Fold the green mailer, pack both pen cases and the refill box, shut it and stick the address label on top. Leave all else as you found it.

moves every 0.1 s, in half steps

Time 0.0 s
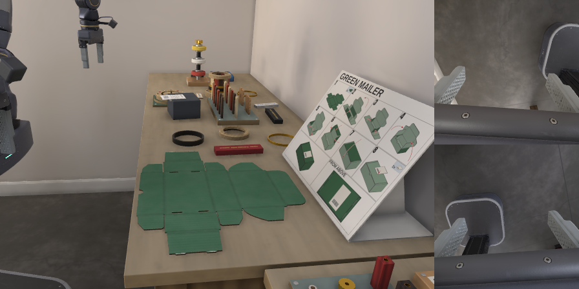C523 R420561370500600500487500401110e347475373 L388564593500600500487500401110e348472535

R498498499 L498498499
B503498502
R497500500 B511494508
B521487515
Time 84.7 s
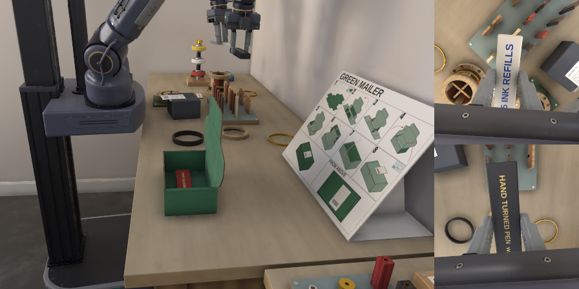C523 R522542562498599513598499520035e476478495 L508542627514598488432501427029e429477662

R412466435502494501500 L390468489500560503500
R413466433500494503500 L387466489500562503500
R413466433 L389466490499562502500e405468485
R416468438500496500500 L393468491497558500500e406468471
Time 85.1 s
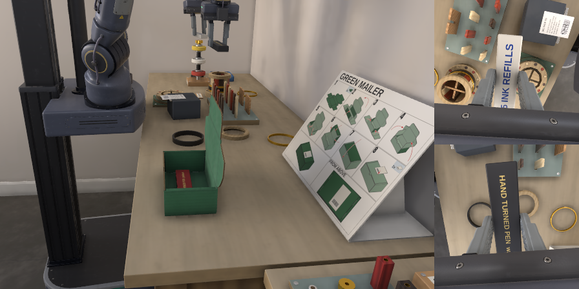C523 R503535547497599514597499524035e452467486 L484535625507598484406501466029e409470660

R448480463500496500500 L432480493499536502500
R484492488 L480494497500512500500
hold
hold
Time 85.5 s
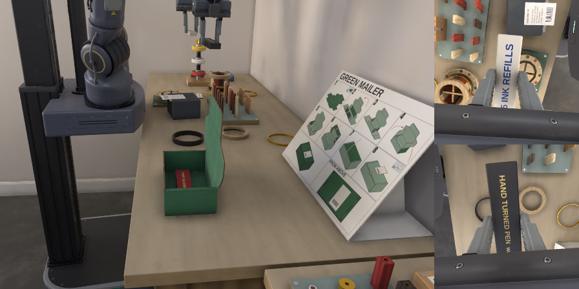C523 R499533545497599513597500525035e442464487 L479534625505598483403500476029e401467657

hold
hold
L497498500500500500500 B499498500
B498493499
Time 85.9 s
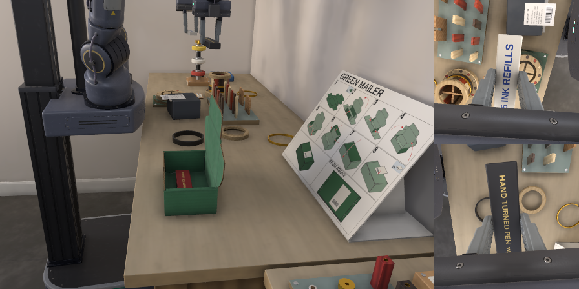C523 R499533544497599513597500525035e442463486 L478533624505598483403500476029e401467657

B496486499
B493479498
B490472497
B488466496
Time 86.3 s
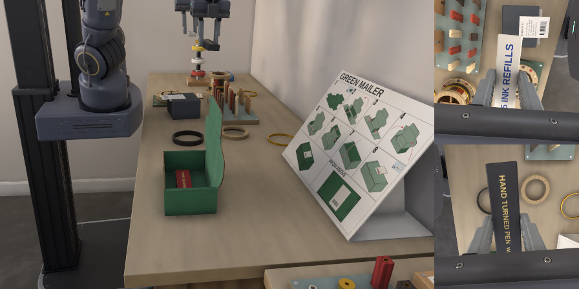C523 R498533532497599513597500524035e440463477 L478533613504598483403500476029e401467647

B486459496
B485454495
B483450494
B481444494
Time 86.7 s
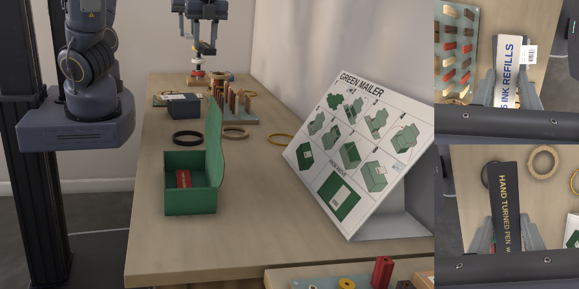C523 R496533509497599513597500523035e438463455 L477533589504598483402500478029e401467626

B480441494
B478438493
B477436493
B477434493
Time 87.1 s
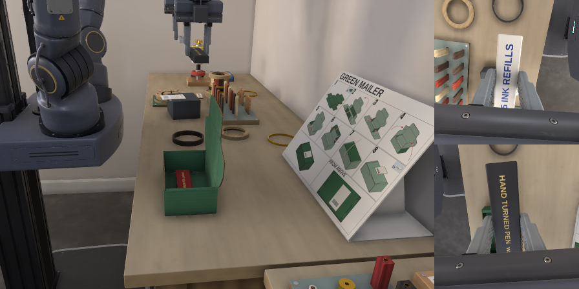C523 R492533477498599514598500521035e433463425 L475533558504598483402500480029e400467597

B478434493
B478433493
B478436493
B478436493
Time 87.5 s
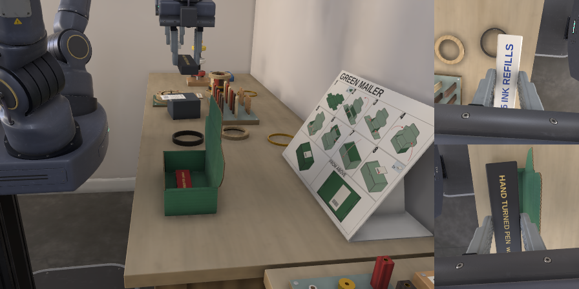C523 R488533444498599514598500519035e428464394 L473533525503598483402500482029e398467566

B479439493
B480442494
B482447495
B483451495
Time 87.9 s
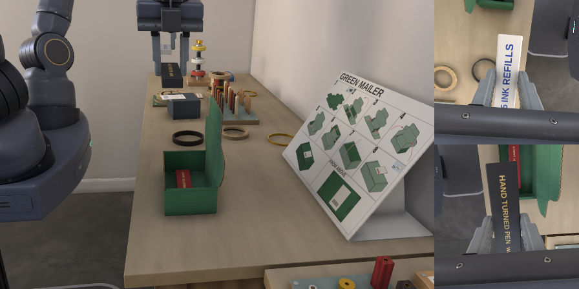C523 R484533416498599514599500517035e423464366 L470533497503598483401500484029e396467539

B485456495
B487463496
B490470497
B492475497
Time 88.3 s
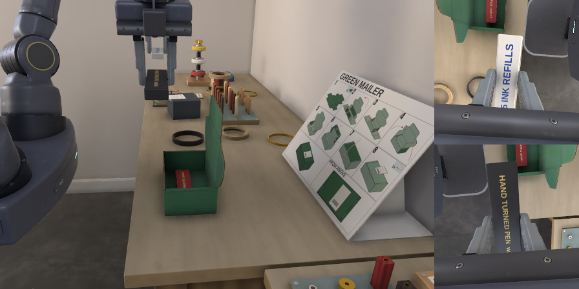C523 R481533398498599514599500516035e419464348 L468533480503599483401500485029e395467521

B494483498
B497490499
hold
hold
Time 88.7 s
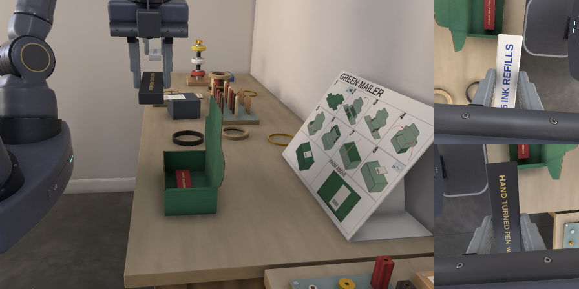C523 R481533394498599514599500515035e418464342 L468533476503599483401500485029e394467516

hold
hold
hold
hold
hold
